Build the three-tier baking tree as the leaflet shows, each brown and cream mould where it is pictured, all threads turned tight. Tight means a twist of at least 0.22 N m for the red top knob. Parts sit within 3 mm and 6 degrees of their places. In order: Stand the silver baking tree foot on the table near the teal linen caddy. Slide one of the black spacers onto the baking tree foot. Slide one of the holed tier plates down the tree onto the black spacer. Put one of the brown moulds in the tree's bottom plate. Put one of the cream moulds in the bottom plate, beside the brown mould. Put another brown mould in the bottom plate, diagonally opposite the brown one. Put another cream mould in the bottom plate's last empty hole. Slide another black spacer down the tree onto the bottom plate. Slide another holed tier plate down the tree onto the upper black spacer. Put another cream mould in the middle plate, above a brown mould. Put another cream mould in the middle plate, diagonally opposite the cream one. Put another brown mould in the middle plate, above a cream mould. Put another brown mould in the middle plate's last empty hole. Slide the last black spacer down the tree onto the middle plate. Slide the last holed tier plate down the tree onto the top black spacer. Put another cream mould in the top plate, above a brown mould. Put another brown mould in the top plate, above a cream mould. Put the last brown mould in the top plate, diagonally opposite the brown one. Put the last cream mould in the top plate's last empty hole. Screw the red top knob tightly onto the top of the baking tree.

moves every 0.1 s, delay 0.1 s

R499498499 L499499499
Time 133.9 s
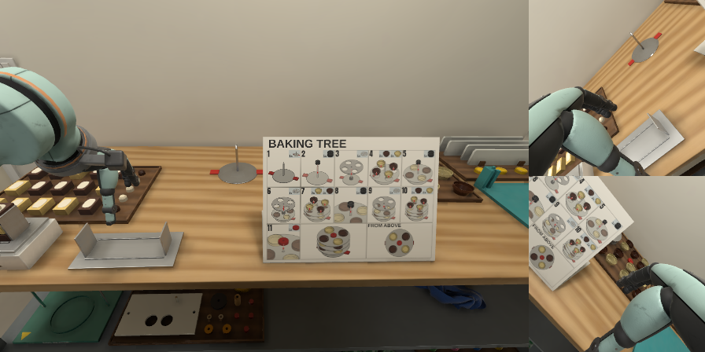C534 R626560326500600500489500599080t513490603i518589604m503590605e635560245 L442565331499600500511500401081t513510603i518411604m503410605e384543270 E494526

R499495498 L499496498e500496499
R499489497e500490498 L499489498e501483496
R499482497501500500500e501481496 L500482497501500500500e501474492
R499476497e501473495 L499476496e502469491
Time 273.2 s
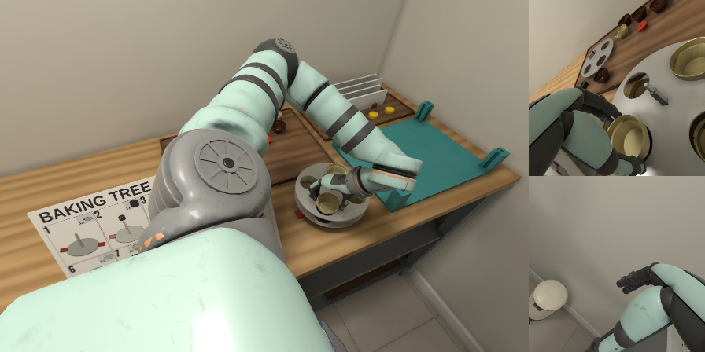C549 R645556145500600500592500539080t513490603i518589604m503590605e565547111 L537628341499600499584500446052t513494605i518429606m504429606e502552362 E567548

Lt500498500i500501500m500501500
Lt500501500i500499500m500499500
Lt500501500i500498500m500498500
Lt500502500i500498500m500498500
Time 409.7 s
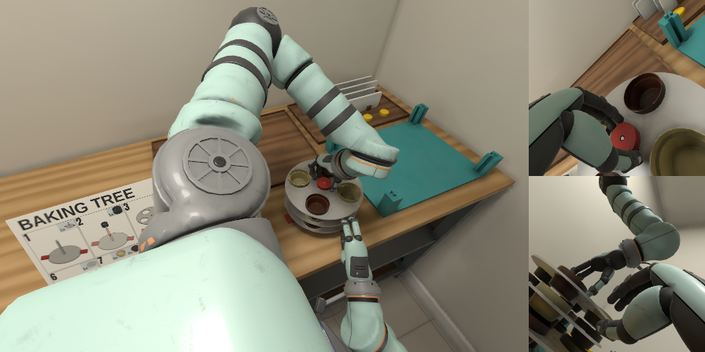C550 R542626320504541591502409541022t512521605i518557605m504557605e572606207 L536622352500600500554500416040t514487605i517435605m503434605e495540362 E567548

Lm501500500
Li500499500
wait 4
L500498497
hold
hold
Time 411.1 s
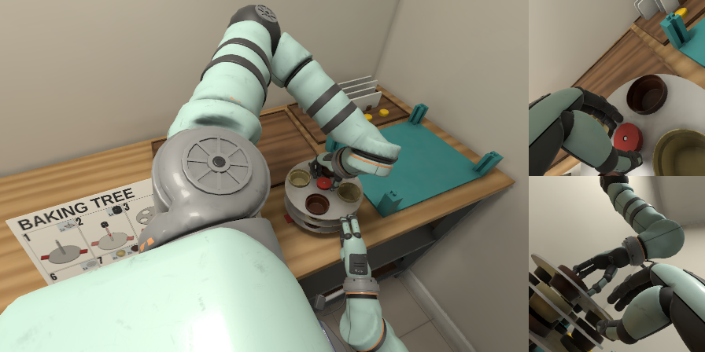C550 R542626322504541591502409541022t512521605i518557605m504557605e571606209 L535621352500600500556500417041t513487605i517434605m504434605e494539362 E567548

R500498516t500507500i500495500m500496500 L500498499500449500500
R500499511 L500499499500448500500
R500498505t500506500i500495500m500496500 L499499498500447500500
Rt500506500i500495500m500496501 L498498498500447500500
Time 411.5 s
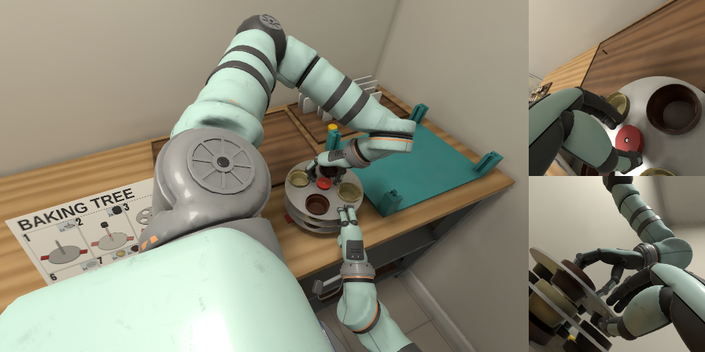C550 R542626329504541591502409541014t512527605i518553605m504554605e567604215 L535620352500600500597500475041t513487605i517434605m504434605e496543362 E567548

Rt500505500i500495500m500496501 L498498498500448500500
Rt500506500i500495500m500495500 L498498498500448500500
Rt500503500i500495500m500494500 L499498499500447499500
Rt500501500i500499500m500494500 L499499499500447499500
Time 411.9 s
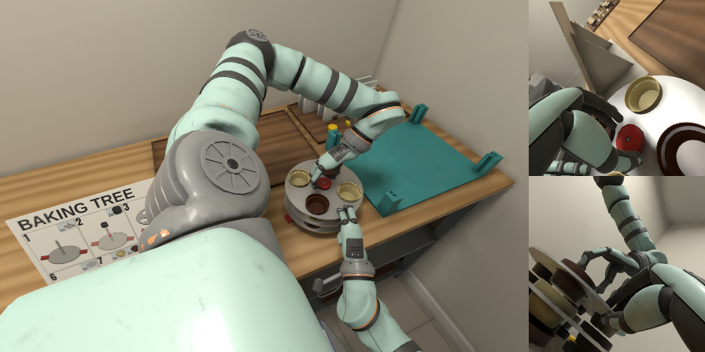C550 R542626329504541591502409541003t512532605i518548606m504549606e567604216 L535620351499600500585500553041t513487605i517434605m504434605e490549363 E567548

R498498498501501500500t501507498i500497499m500499499 L498499499500447499500
R497499498501502500500t501514495i500493497m500498497 L499499499500447499500
R498499498500502500500t502520493i499490496m500496497 L499499498500447499500
R499498498t502519492i499489495m500494497 L499499498500451499500t500497500i500502500m500503500
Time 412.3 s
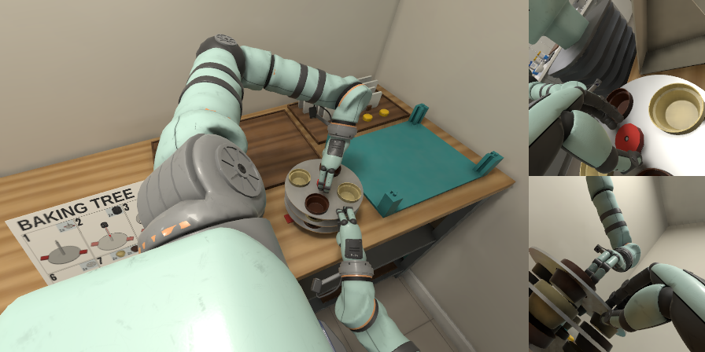C550 R542626329505541591503409540001t513533605i518546606m503547606e566605215 L535620351499600500519500598041t513487605i517434605m504434605e477550363 E567548

L499502499500470499500t500495500i500505500m500505500
L500506498500490499500
L500505498t500495499i500502500m500501500
Lt500493499i500503500m500501500
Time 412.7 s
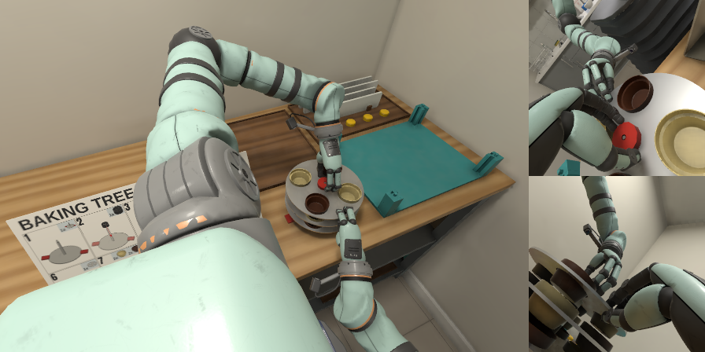C550 R542626329506541591503409540000t513534605i518546605m503547605e567605215 L536622351500600500472500596034t513484605i517437605m504437605e469547361 E567548

Lt500492498i500504499m500501499
L499499498500504500500t500491498i500506499m500504499
L499499498500523500500t501490498i500507499
L499499498500543500500t501489498i500507499m500505499
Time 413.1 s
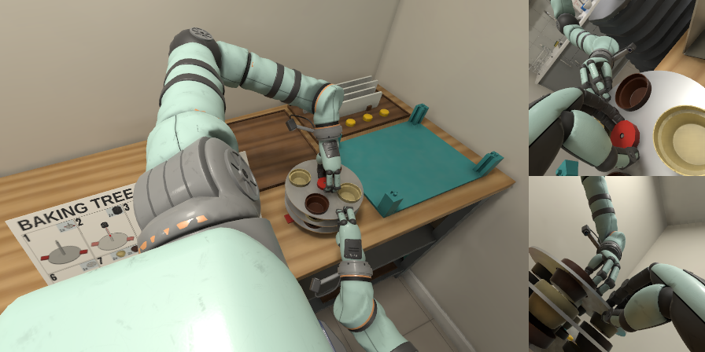C550 R542626329506541591503409540000t513534605i518546605m503547605e566605215 L535622351500600500474500597032t513482604i518438605m504438605e468547361 E567548

L500499499501551500500t501488498i500508499
L500498499501553500500t501486497i500508498
L499498498501554500500i500509498
L499499499501554501500t500489498i500508499
